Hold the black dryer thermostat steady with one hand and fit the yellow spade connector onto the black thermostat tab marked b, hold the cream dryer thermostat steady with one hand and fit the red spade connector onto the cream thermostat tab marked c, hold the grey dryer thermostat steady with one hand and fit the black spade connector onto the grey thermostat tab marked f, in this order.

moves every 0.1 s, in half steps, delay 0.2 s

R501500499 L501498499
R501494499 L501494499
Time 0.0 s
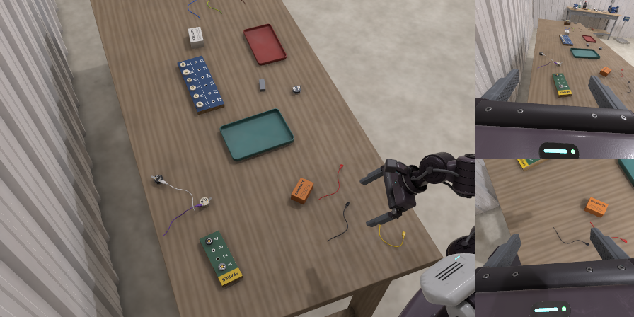C556 R570791406438579503500495600110e680770411 L474781324478518596597497523110e521825222

R503482500e500484500 L501482499e500484500
R503468497e498472504 L501468499e503468500
R501456499e500456500 L504456499e500456500
R503448500e503446492 L504448499e493452498
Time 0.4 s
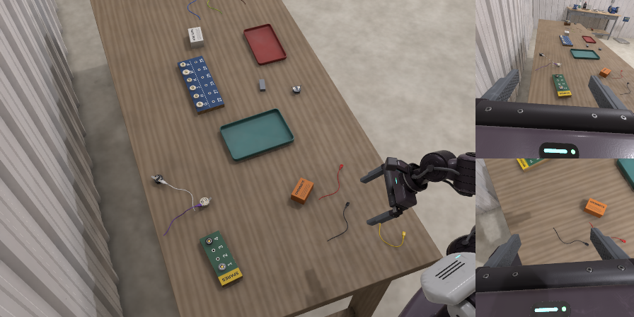C556 R570788406438579503500495600110e680768410 L474778324478518596597497523110e520824222

R501452499e503452494 L501452499e494454500
R501456499e500458500 L501458499e497458500
R501460499e500460500 L501460499e500462500
R501460499e500460500 L501458499e500460500
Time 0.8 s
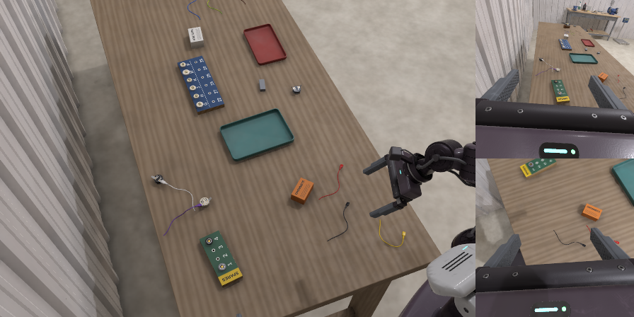C556 R570777406438579503500495600110e680757410 L474768324478519596597497523110e520814221

R501462499e500462500 L501460499e501460501
R503460500e500460500 L501458499e500460500
R503462500e499464501 L503462500e503462500
R503472497e497474508 L503474500e511470500
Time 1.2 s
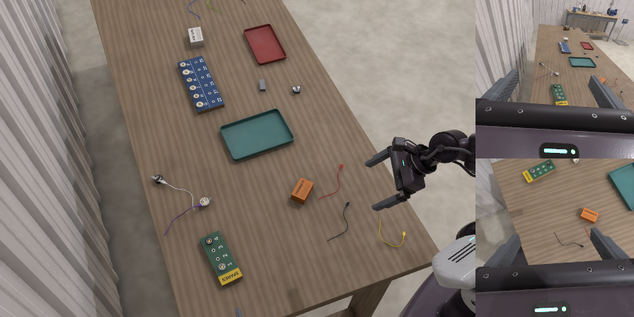C556 R570769406438579503500495600110e680748410 L474759324478519596597497523110e520805221

L503488497
R501498499 L503496497
L501498499
hold
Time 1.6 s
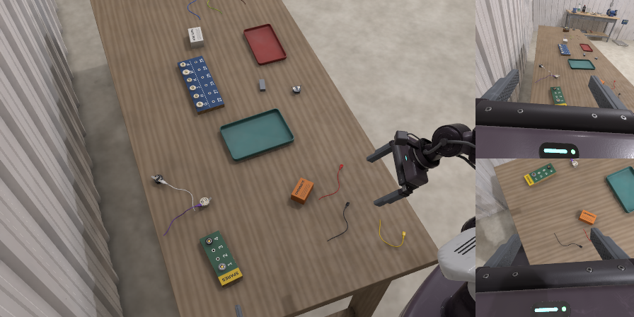C556 R570764405438579503500495600110e680743411 L474755324478519596597497523110e521798222

hold
hold
B497493500
B491482500
B484470500
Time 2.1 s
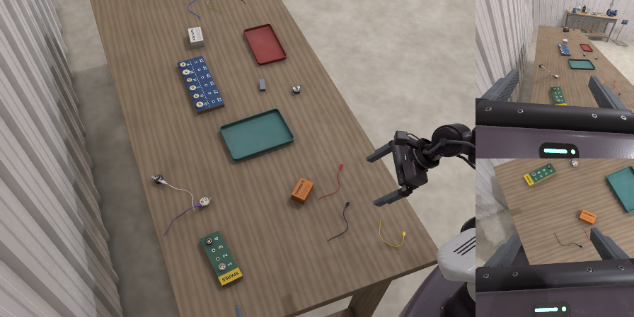C556 R570764406438579503500495600110e680743411 L474755324478519596597497523110e521799222

B479461500
B475453500
B473448500
B472447499
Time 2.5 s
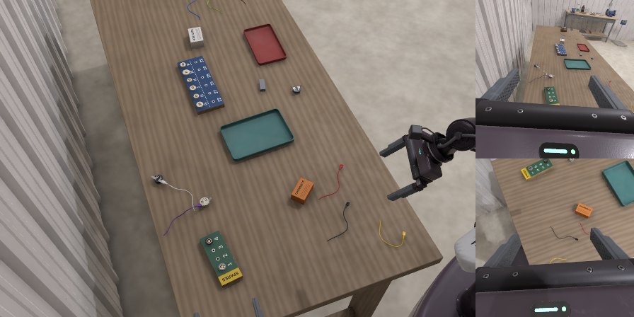C556 R582764410438579504500495600110e692744416 L486755329478518596597497523110e533799227

B473449499
B476455500
B481462500
B486472500
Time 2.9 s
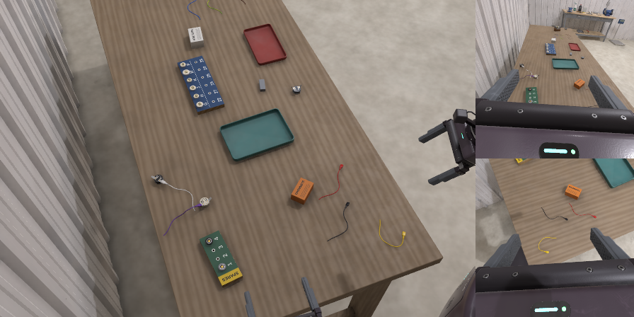C556 R607764421438579503500495600110e717743425 L512754339479519596597497522110e557799236

B492484500
hold
hold
hold
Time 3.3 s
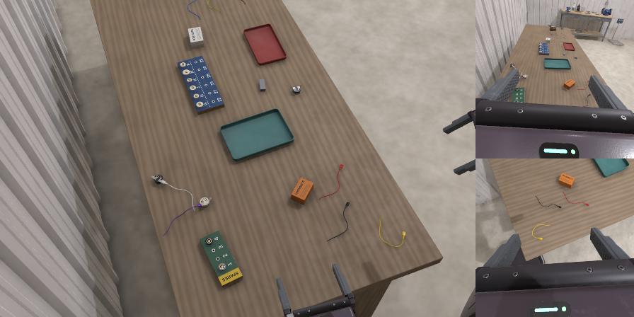C556 R622764426438578503500496600110e730742431 L526754345478519596597498523110e571799242

hold
hold
hold
hold
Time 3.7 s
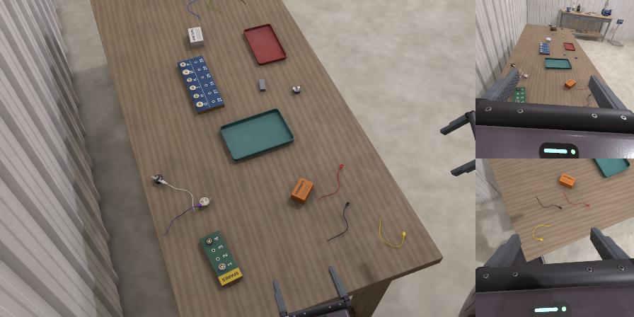C556 R619764425439579503500495600110e730743431 L523755344479519596597497522110e571798242

hold
hold
hold
R501500499
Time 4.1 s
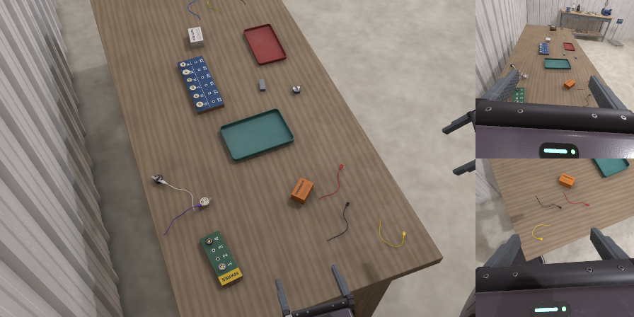C556 R620764426438579503500495600110e730743431 L524755344478519596597497522110e571799242

R500502497499498501500
R496504496497496503500
R492506494496494504500
R486508491493492504500
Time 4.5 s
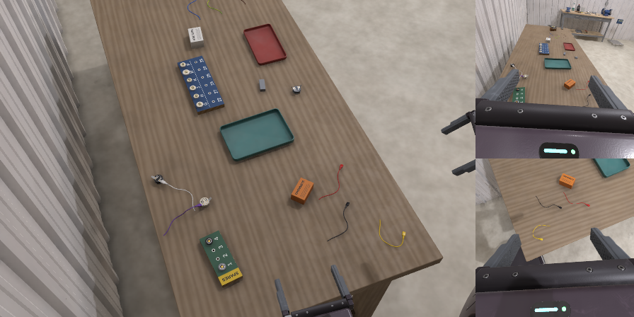C556 R620764425438578503499496600110e730743431 L524755344478519596597497522110e571799242

R484510488493488504500e484520518
R479514484493486504500e478526526
R475514479493484504500e469528531
R471518475493482504500e463528534
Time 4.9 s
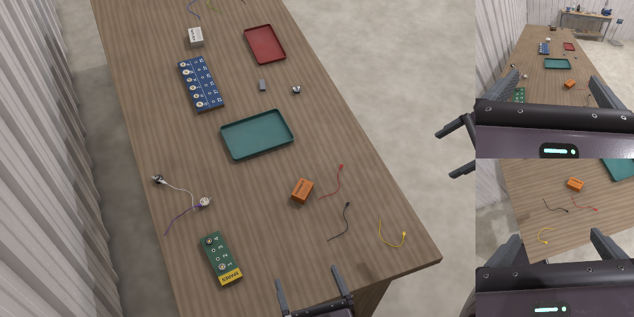C556 R617766424436577495492500600110e727748435 L524755344478519596597497522110e571799242

R467522467491480502500e457532534
R465522462493478501500e449528536
R462524456496474501500e443522536
R464530449497472500500e437520538
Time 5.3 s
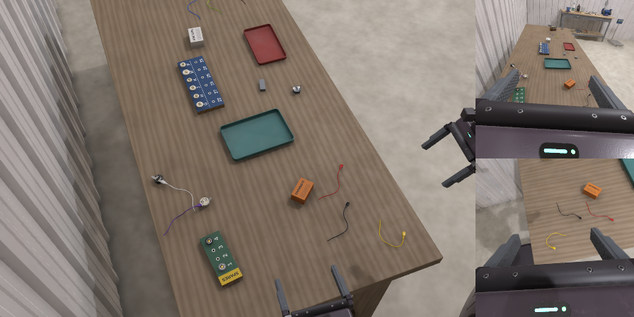C556 R610771418436574481479506598110e719755442 L524755344478519596597497522110e571799242

R466534442500470497500e430512537
R467538438503468494500e425500531
R472540436507466493500e417496530
R477546437510466491500e414486525
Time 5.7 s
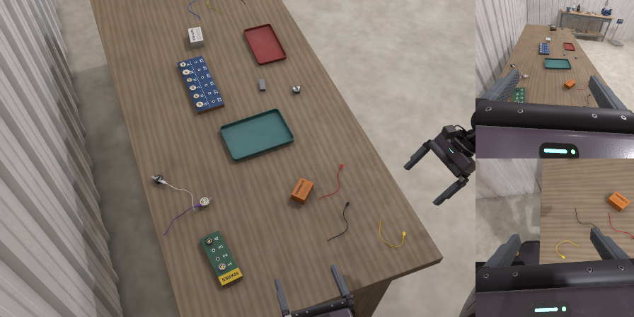C556 R601777407442574466458509591110e705759450 L524755344478519596597497523110e571798242

R484552438513466491500e417482519
R493556444517466489500e417476513
R499562452520468487500e416466506
R506566462525468486500e418456499
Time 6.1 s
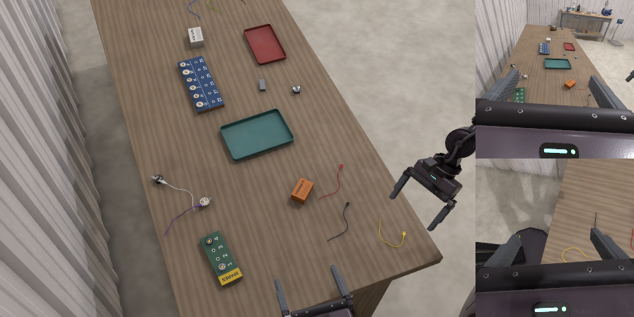C556 R595788394458581459436506577110e687756455 L524755344478519596597497523110e571798242

R512566475528470486500e421454491
R517566492529472484500e430450486
R521564505532474484500e434446482
R523560519532476484500e440446476
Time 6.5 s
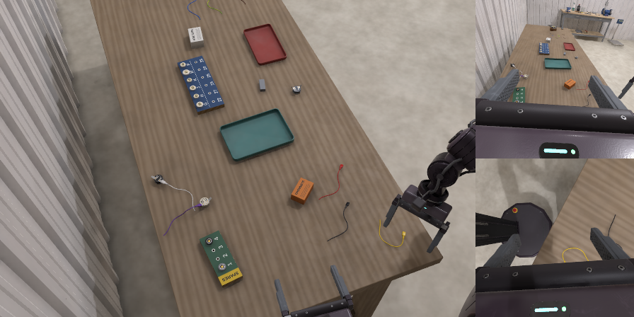C556 R596803385477591467420502560110e668747455 L524755344478519596597497523110e571799242

R524556529533480486500e446448474
R525548539532482487500e453450470
R525538548532484487500e459454470
R523532552530486489500e463458469
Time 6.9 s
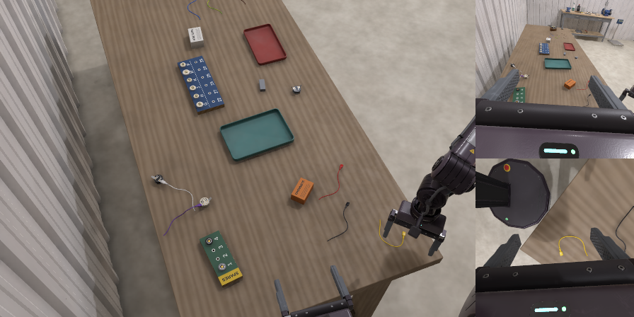C556 R600817389493599487410499544110e655735450 L524755344478519596597497523110e571799242

R520524552527488488500e469462469
R518516549524492491500e474466472
R514512544520494492500e480472475
R513508537516494494500e484478479
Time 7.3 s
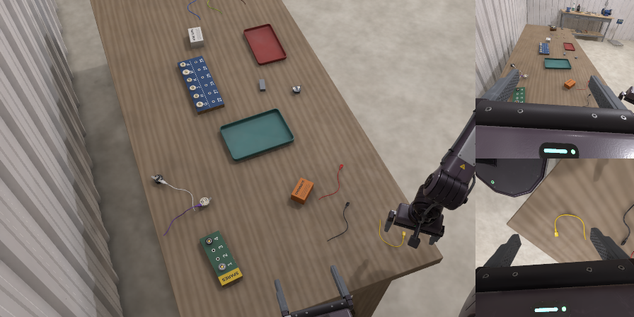C556 R605824400503599510406500533110e647726444 L524755344478519596597497522110e571799242

R511504530513496496500e488484484
R508500520509498498500
R505500509504498499500
hold
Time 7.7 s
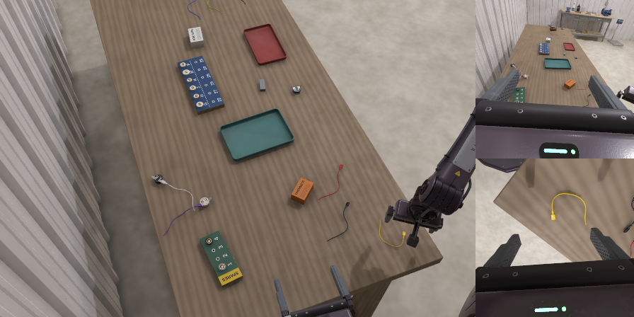C556 R607827408507597523404500529110e644721439 L524755344478518596597497522110e571799242

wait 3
R503498500
R504498499
hold
hold
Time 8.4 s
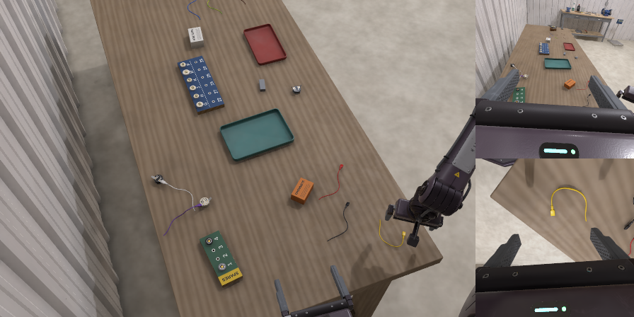C556 R607827410507597525404500528110e644720439 L524755344478519596597497522110e571799242

hold
R506522503500500500460
R507544505500500500460
R506546503500500500460
R504538502
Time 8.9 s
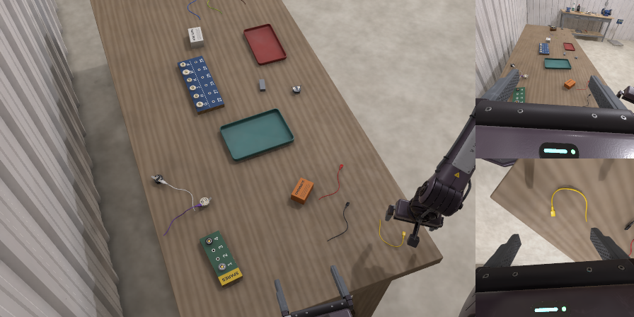C556 R608829410507597525404500528110e643721439 L524755344478518596597497522110e571799242

R504522502500500500460
R504506502501500501460
R504498499501500501460
R503498500500500500467
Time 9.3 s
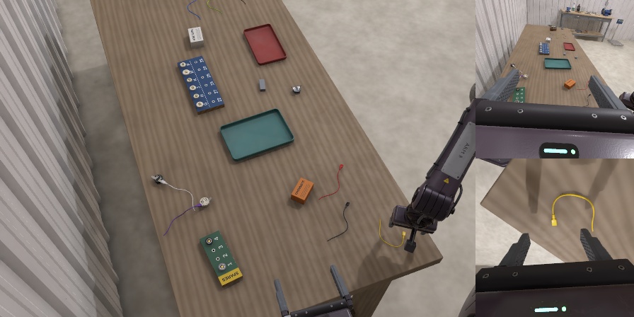C556 R608837410508597525404501528072e639726440 L524755344478519596597497522110e571799242

hold
hold
hold
hold
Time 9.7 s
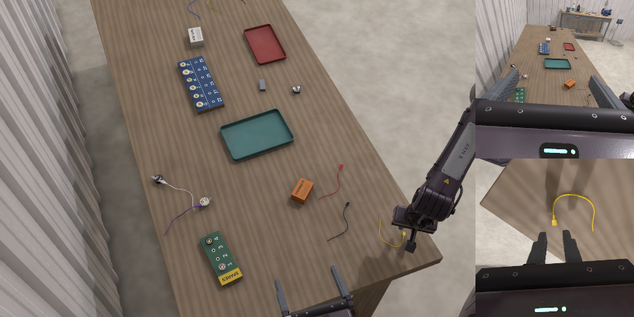C556 R608837410508596525404500528024e639726440 L524755344478518596597497522110e571799242

R503512500
R504526502
R503532503499502501500
R504532502
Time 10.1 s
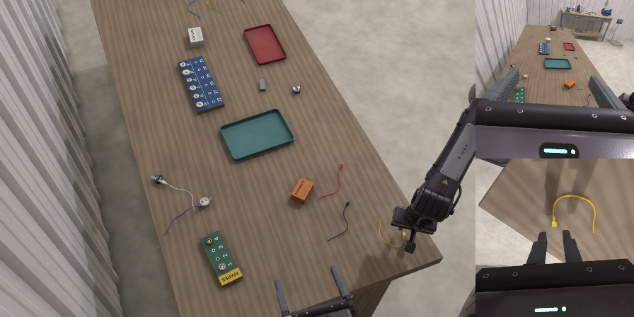C556 R608839410508596525404500528024e639727440 L524755344478518596597497522110e571799242

R503524500
R503514500
R503506500
hold
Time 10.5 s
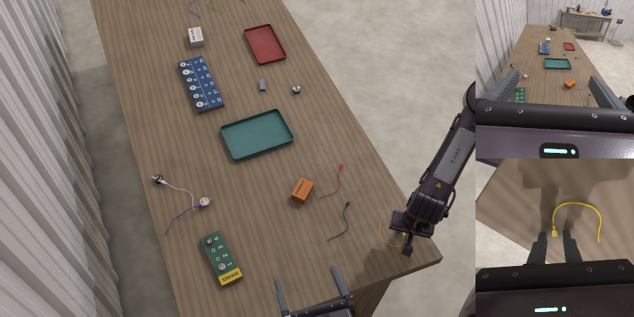C556 R608845411508597524404500529024e636732440 L524755344478519596597497522110e571799242

hold
hold
R503500500501500501476
hold
hold
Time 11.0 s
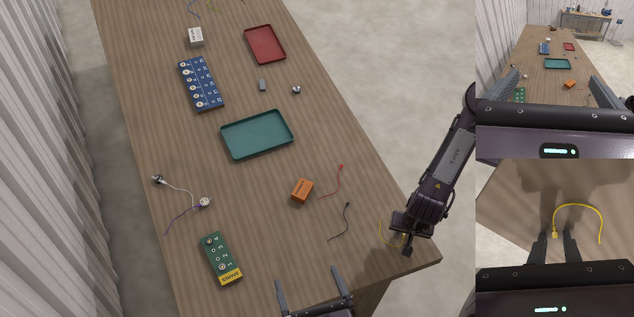C556 R608846411507597524404500529024e636732440 L524755344478519596597497522110e571799242

hold
hold
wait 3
R501474501
R498448504e523462498
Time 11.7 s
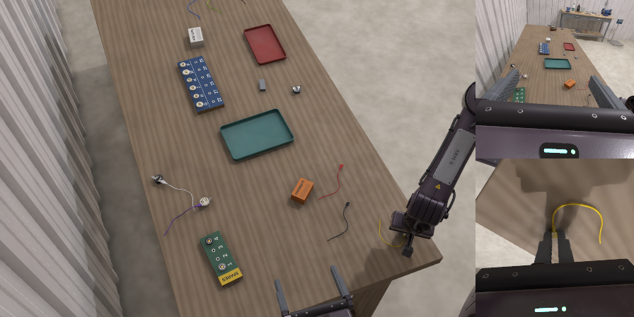C556 R608846411507597525404499529009e636732440 L524755344478519596597497522110e571799242

R492430512e533452497
R488422522e543452499
R479422533
R471428543e536452489
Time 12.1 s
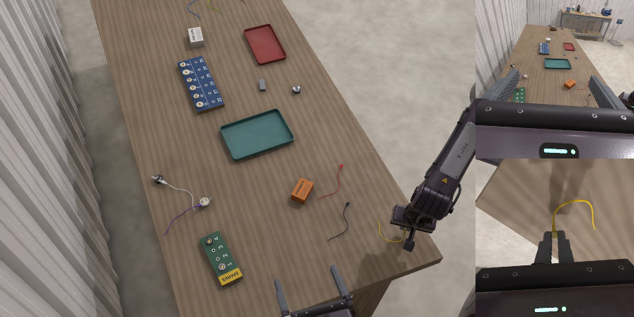C556 R607836412507597525404499529009e641725440 L524755344478518596597497522110e571799242

R465436551e528450480
R464442555e521464484
R465454554e512482492
R470466547e503490494
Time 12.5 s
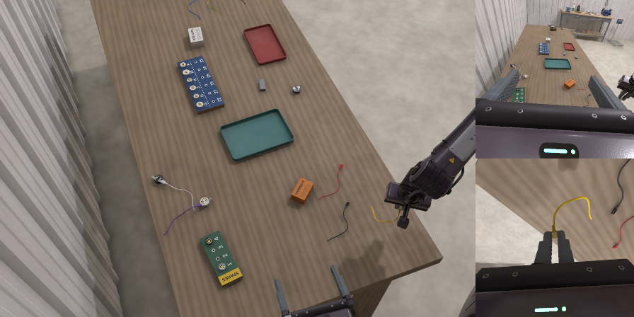C556 R601820421507597525404499529009e649715438 L524755344478518596597497522110e571799242

R483480526
R497494508
hold
hold
